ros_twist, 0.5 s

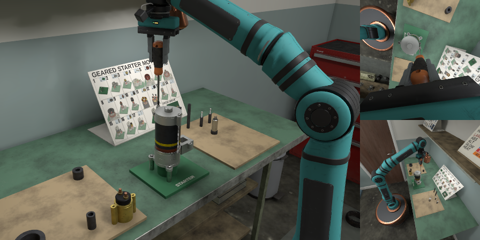R 620 4 394, 0 -1 -100, 94 34 0, 31. Base. Camera 8 739 654, 52 -73 -44, -80 -59 4

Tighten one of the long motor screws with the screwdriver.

twist: {linear: {x: -0.001, y: -0.002, z: 0.000}, angular: {x: -0.01, y: 0.00, z: -2.04}}
gripper: {position: 0.022}
cmd_vel: {linear: {x: 0.000, y: 0.000}, angular: {z: 0.000}}
